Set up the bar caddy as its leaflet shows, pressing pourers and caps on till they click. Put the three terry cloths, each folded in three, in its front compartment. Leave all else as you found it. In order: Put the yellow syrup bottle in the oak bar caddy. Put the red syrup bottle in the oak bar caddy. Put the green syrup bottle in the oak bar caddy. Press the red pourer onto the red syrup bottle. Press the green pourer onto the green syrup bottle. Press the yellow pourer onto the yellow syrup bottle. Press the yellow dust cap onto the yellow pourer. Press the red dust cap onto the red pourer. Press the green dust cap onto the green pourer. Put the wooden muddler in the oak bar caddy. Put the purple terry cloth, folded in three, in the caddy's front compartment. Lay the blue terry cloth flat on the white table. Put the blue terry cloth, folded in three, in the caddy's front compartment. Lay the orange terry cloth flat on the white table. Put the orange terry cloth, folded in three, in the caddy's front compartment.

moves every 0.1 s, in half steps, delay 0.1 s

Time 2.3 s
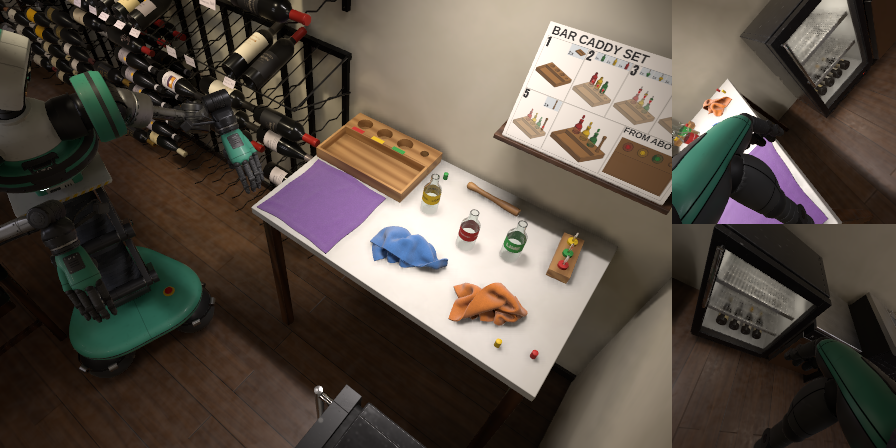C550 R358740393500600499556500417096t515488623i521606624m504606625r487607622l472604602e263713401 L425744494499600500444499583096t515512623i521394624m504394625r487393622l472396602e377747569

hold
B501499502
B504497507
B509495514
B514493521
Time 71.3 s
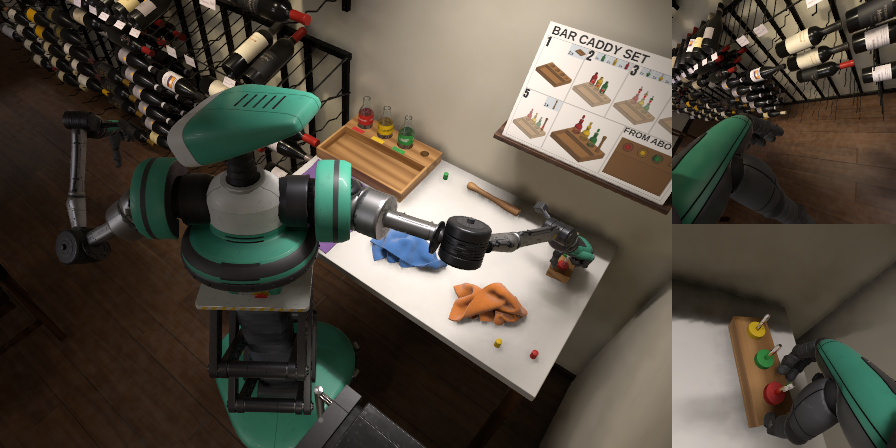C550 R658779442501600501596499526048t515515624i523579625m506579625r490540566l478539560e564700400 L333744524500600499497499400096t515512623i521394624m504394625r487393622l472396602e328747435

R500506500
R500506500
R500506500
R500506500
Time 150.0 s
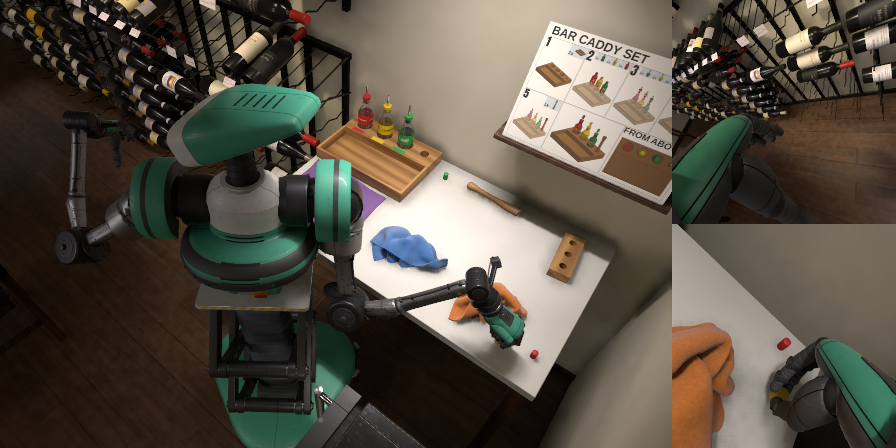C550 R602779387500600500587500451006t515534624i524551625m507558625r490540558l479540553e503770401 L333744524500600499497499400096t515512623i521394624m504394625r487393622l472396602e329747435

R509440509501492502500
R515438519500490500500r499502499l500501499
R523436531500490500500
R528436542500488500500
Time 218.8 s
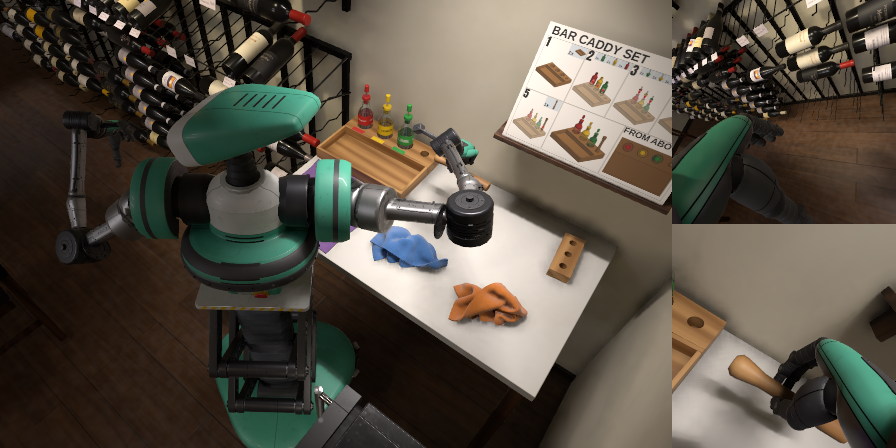C550 R585751513507599507568490572013t515535624i523562625m506562625r490542556l478542551e565689408 L333744524500600499497499400096t515512623i521394624m504394625r487393622l472396602e329747435

R498496501
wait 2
R499500503
R493504513503498505500
R481512532511496512500
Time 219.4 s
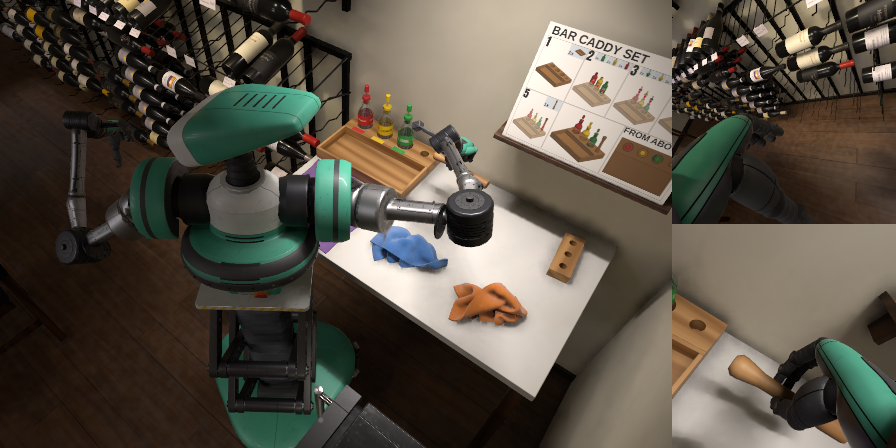C550 R585750513507600507568490572013t515535624i523562625m506562625r490542556l478542551e565689408 L333744524500600499497499400096t515512623i521394624m504394625r487393622l472396602e329747435

R470518554519494519500
R462518569526494529500e515514533
R458512576533494537500e513512534
R459506573538496543500e510512528
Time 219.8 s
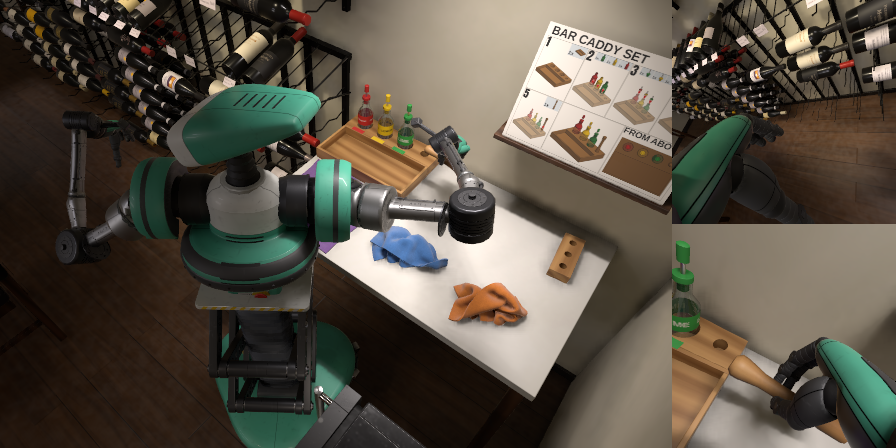C550 R578753524492598519567491574013t515535624i523562625m506562625r490542556l478542551e568692413 L333744524500600499497499400096t515512623i521394624m504394625r487393622l472396602e329747435

R465500568543500548500e508514525
R472492564545502551500e508514525
R480486558547504552500e508514523
R488482551547506552500
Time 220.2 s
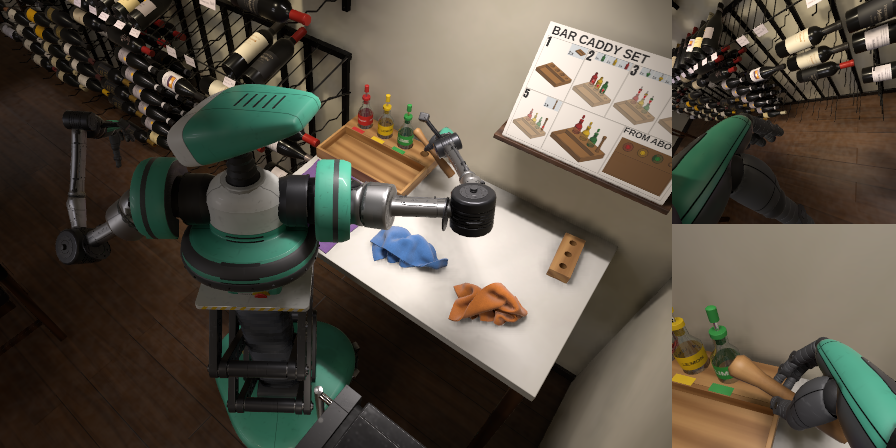C550 R569754540461581545569493573013t515535624i523562625m506562625r490542556l478542551e570694419 L333744524500600499497499400096t515512623i521394624m504394625r487393622l472396602e329747435

R497482542545506548500
R506476537545508547500
R513476534544510545500
R520474530541512540500
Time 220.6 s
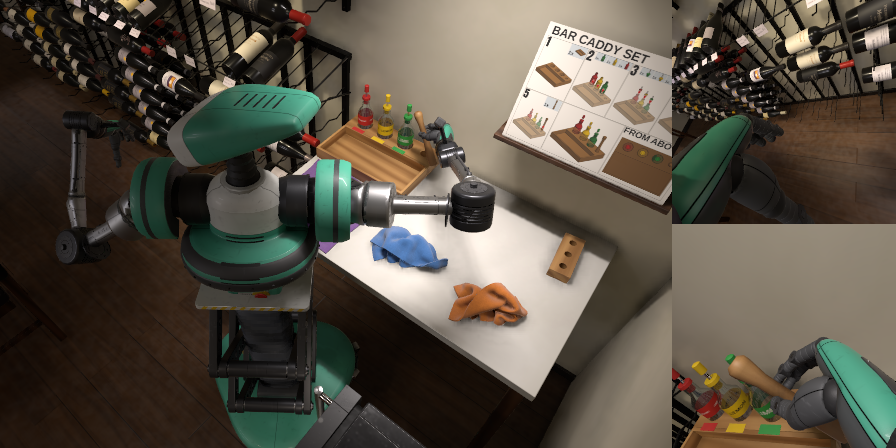C550 R567748550440543567573496568013t515535624i523562625m506562625r490542556l478542551e571698424 L333744524500600499497499400096t515512623i521394624m504394625r487393622l472396602e329747435

R525476523535514533500
R528478515530512527500
R524484508522510520500
R517492502513508511500
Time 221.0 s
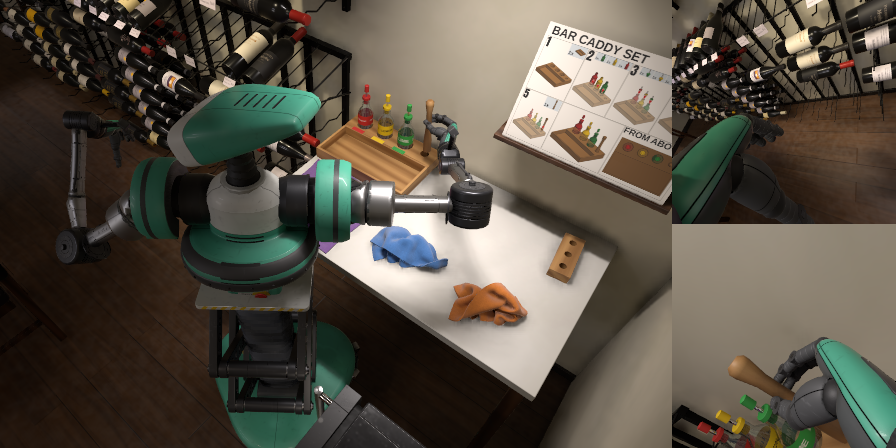C550 R571742556440508579580499561013t515535624i523562625m506562625r490542556l478542551e572703430 L333744524500600499497499400096t515512623i521394624m504394625r487393622l472396602e329747435

R509496500
R503498501503502501500
hold
hold
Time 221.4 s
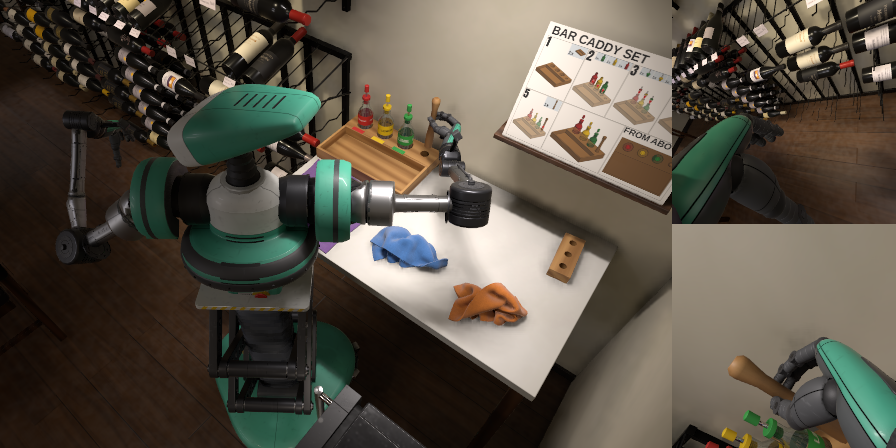C550 R574740557442500582582500558013t515535624i523562625m506562625r490542556l478542551e572704431 L333744524500600499497499400096t515512623i521394624m504394625r487393622l472396602e329747435

R498504505t504532485i498482493m499483491r499501500
R497508511
R496514513
R497518511
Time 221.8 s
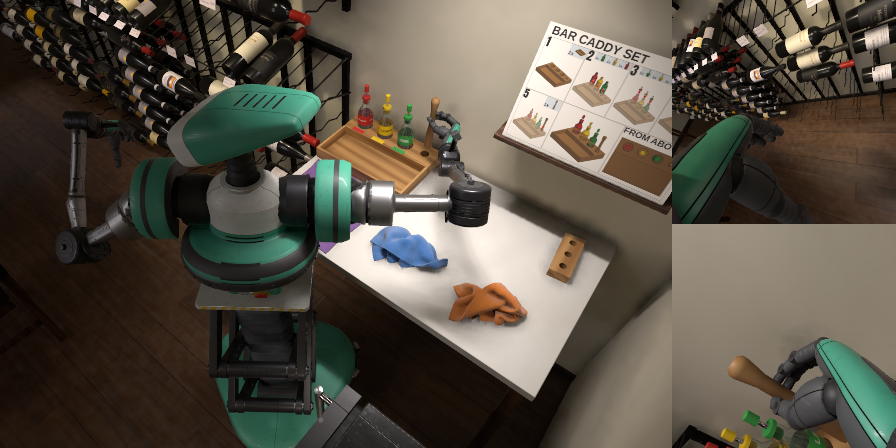C550 R573742558442500582582500558013t515535624i523562625m507562625r490543556l478542551e572705433 L333744524500600499497499400096t515512623i521394624m504394625r487393622l472396602e329747435

R497522508498500501500
R499524503
R500524500
R500520500
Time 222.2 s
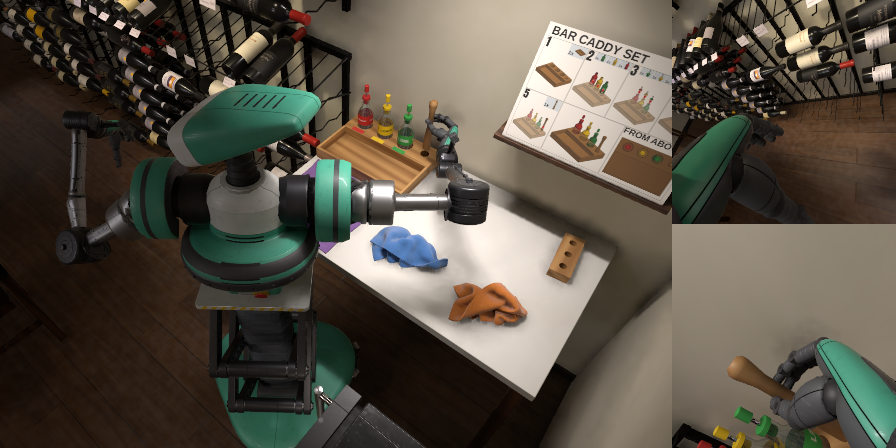C550 R573746560442500582582500558013t515535624i524562625m507562625r489543556l478542551e573706435 L333744524500600499497499400096t515512623i521394624m504394625r487393622l472396602e329747435

R500510500
hold
R500500500
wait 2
R500504500
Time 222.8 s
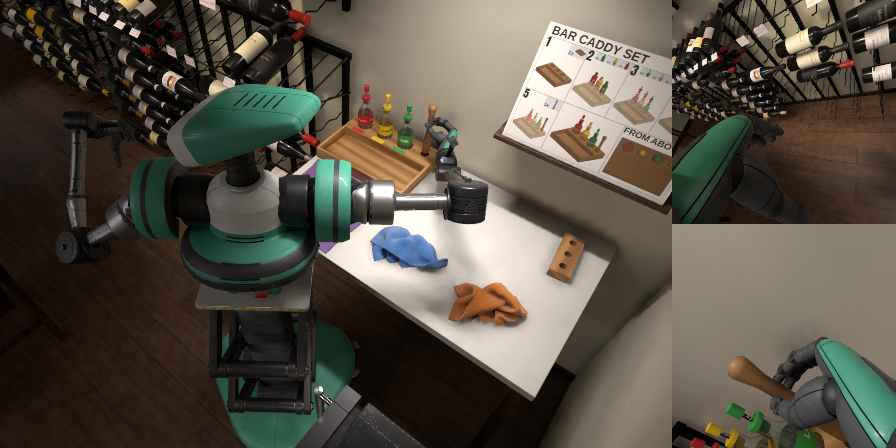C550 R573749560442500582582501558013t515535624i524562625m507562625r489543556l478542551e572707437 L333744524500600499497499400096t515512623i521394624m504394625r487393622l472396602e329747435

R500508500
R500510500
R500510500
R500510500
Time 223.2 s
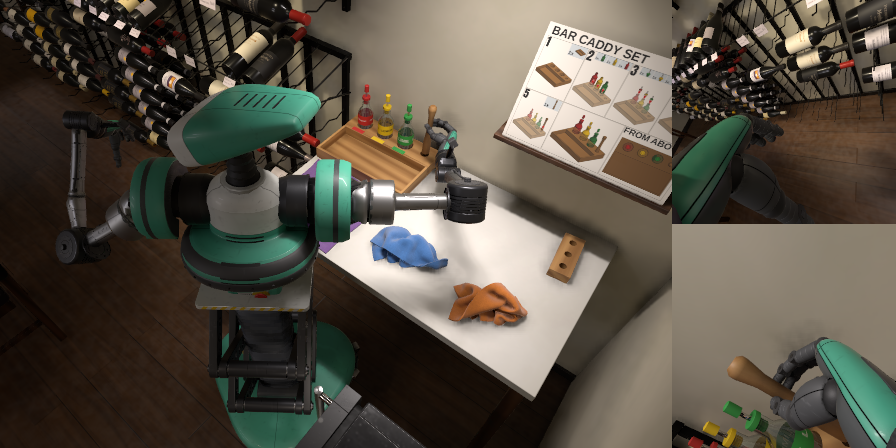C550 R573750560442500582582501558013t515535624i524562625m507562625r489543556l478542551e572708437 L333744524500600499497499400096t515512623i521394624m504394625r487393622l472396602e329747435

R500510500
R499510498
R499512498
R500512500
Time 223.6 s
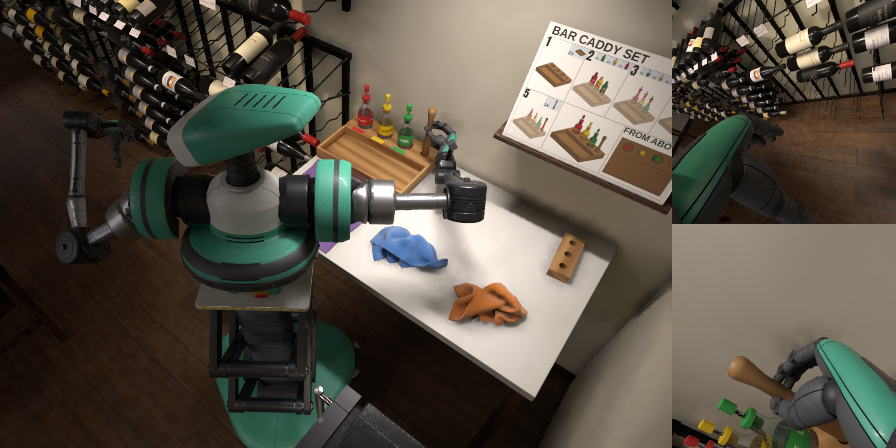C550 R573753560442500582582501558013t515535624i524562625m507562625r489543556l478542551e572709438 L333744524500600499497499400096t515512623i521394624m504394625r487393622l472396602e329747435

R500510500
R500510500
R500510500
R500510500
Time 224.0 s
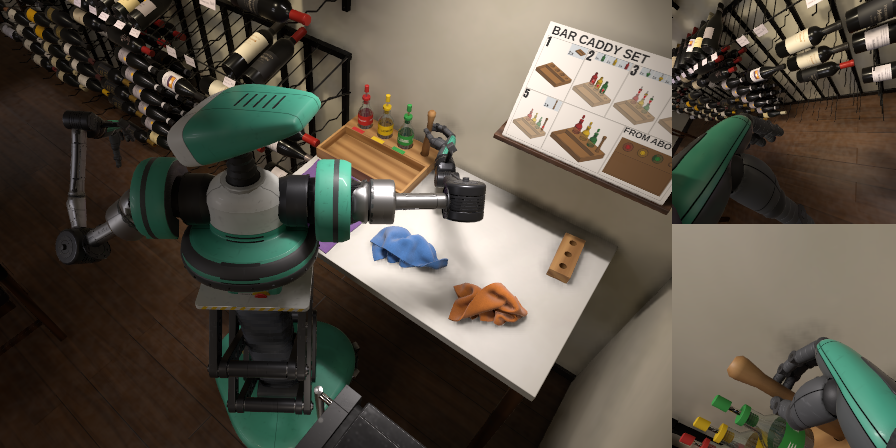C550 R573755560442500582582501558013t515535624i524562625m507562625r489543556l478542551e572710439 L333744524500600499497499400096t515512623i521394624m504394625r487393622l472396602e329747435

R500510500
R499512498
R499512498
R500510500
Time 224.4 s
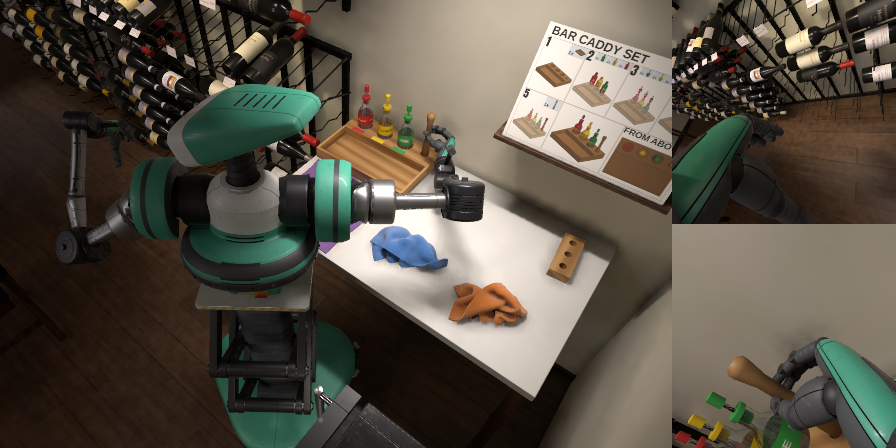C550 R573758559442500582582501558013t515535624i524562625m507562625r489543556l478542551e572711441 L333744524500600499497499400096t515512623i521394624m504394625r487393622l472396602e329747435

R500510500
R500510500
R500510500
R500510500
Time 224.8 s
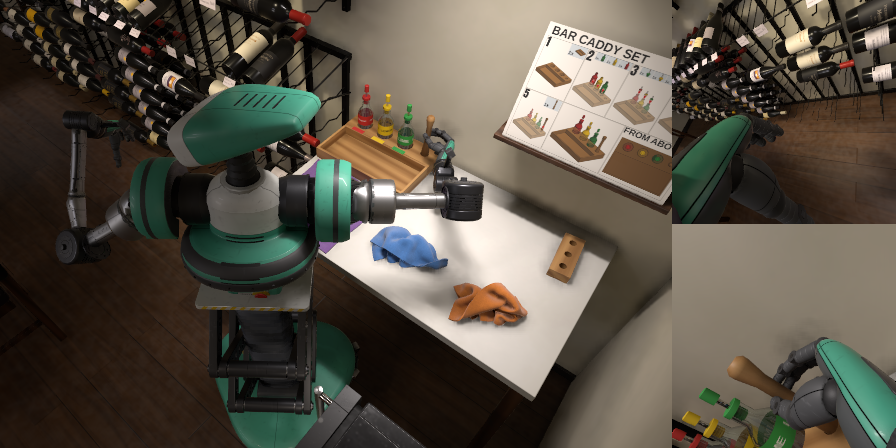C550 R573760559442500582582501558013t515535624i524562625m507562625r489543556l478542551e572712442 L333744524500600499497499400096t515512623i521394624m504394625r487393622l472396602e329747435

R500510500
hold
hold
hold
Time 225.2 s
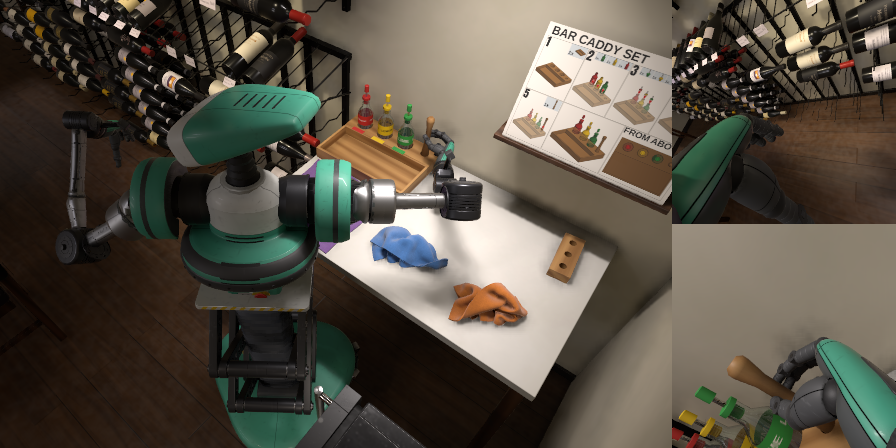C550 R573761560442500582582500558013t515535624i524562625m507562625r489543556l478542551e572713443 L333744524500600499497499400096t515512623i521394624m504394625r487393622l472396602e329747435

Rt502517494i499491497m499491496
Rt499500500i500499500m500499500
Rt500499500i500501500m500501500
Rt500499500i500502500m500502500
Rt500499500i500502500m500502500
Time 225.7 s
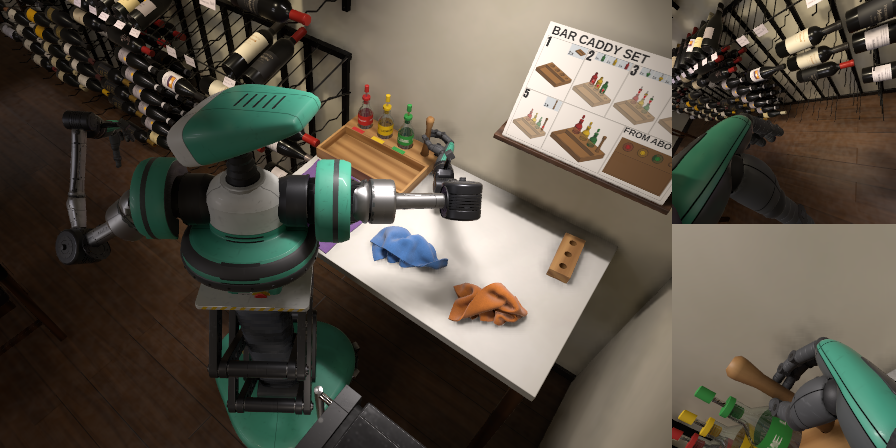C550 R573762560442500582582500558017t515532625i524564626m507564625r489543556l478542551e572713443 L333744524500600499497499400096t515512623i521394624m504394625r487393622l472396602e329747435

Rt500498500i500503500m500502500
Rt500490500i499508500m500508500r500498503l501499503
Rt500488500i500510500m500510500r500499503
Ri500507500m499507500r500498507l501498506
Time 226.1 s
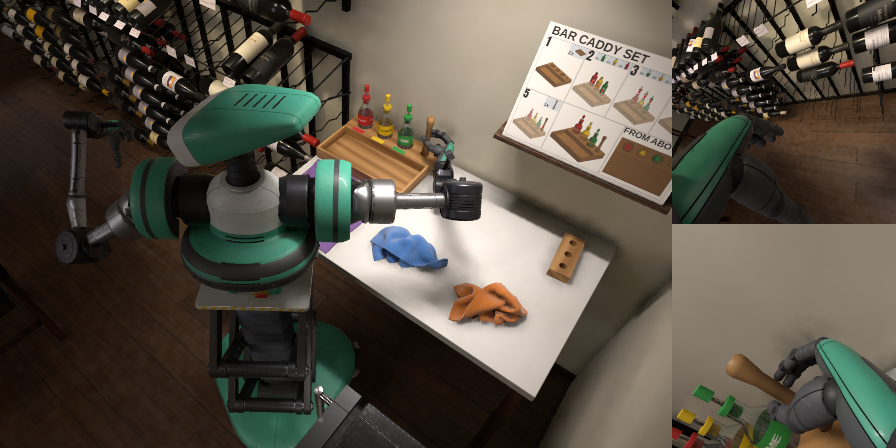C550 R573762559442500582582501558028t515526625i524570626m507570625r490542558l478541552e572713443 L333744524500600499497499400096t515512623i521394624m504394625r487393622l472396602e329747435

hold
Rr500500504l500500503
Rr500500502l500500502
R505500493r500500502
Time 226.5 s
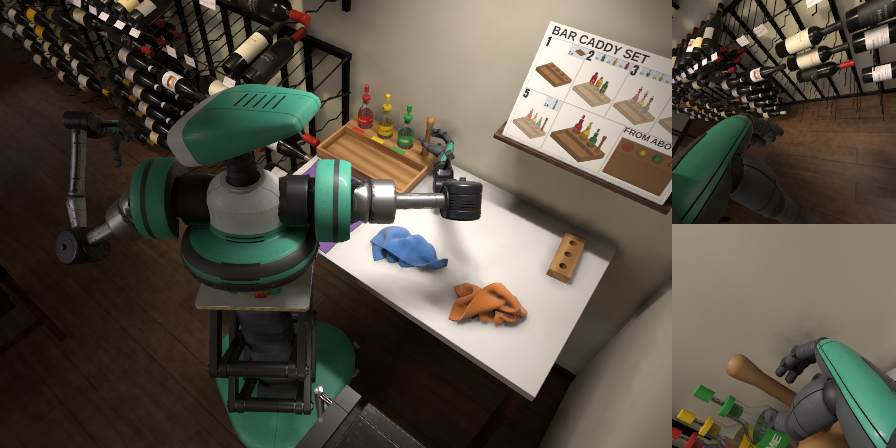C550 R573762560442500582582501558040t515520625i524574626m506574625r490541564l478540557e572713443 L333744524500600499497499400096t515512623i521394624m504394625r487393622l472396602e329747435

R515498481
R522498468l501500501
R525496462501500497500r500499501
R528494458
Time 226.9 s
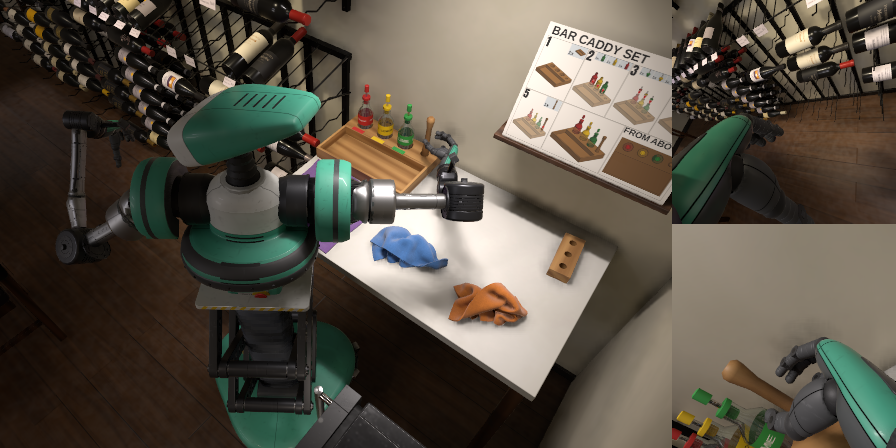C550 R576762555442500582582501558040t515519625i524575626m506574625r490541565l479539559e572711440 L333744524500600499497499400096t515512623i521394624m504394625r487393622l472396602e329747435

R529492456l500500501
R525488453
R520482451
R514476450
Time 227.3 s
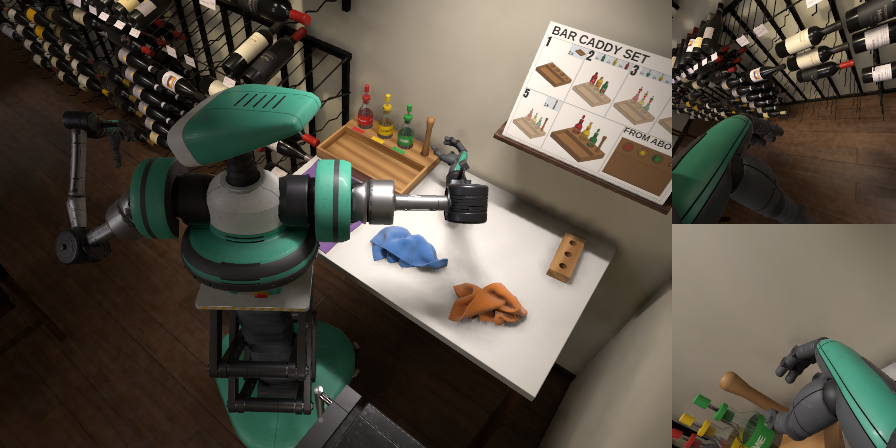C550 R582760546442501582582500558040t515519625i524575626m506574625r490540566l479539560e573707435 L333744524500600499497499400096t515512623i521394624m504394625r487393622l472396602e329747435

R509472452
R505472457
R501474463
R500482473
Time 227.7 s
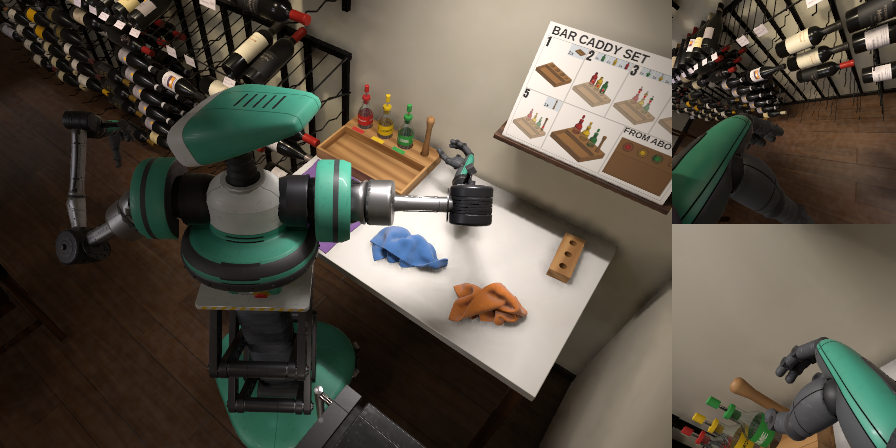C550 R583754536443501582582500557040t515519625i524575626m506574625r490540566l479539560e572700427 L333744524500600499497499400096t515512623i521394624m504394625r487393622l472396602e329747435

R500490487
hold
hold
hold
R498500501
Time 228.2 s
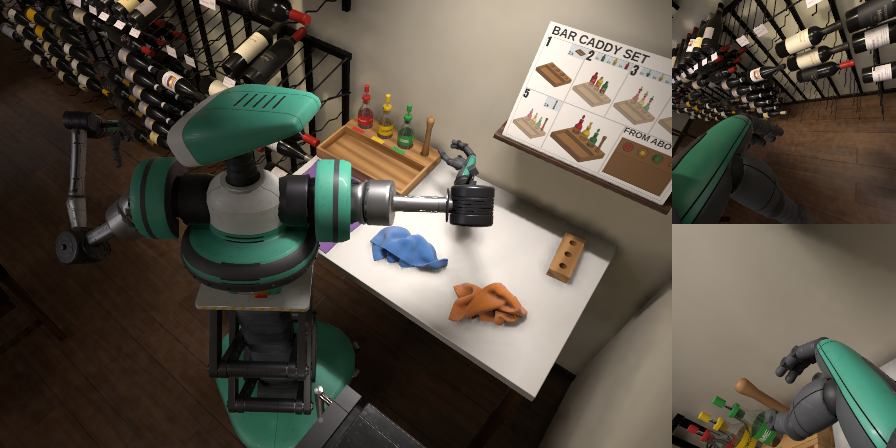C550 R584752533442501582582500558040t515519625i524575626m506574625r490540566l479539560e571698424 L333744524500600499497499400096t515512623i521394624m504394625r487393622l472396602e329747435

R495502503496498497500
R490504507492498493500
R484506513486496489500
R476508515479494486500
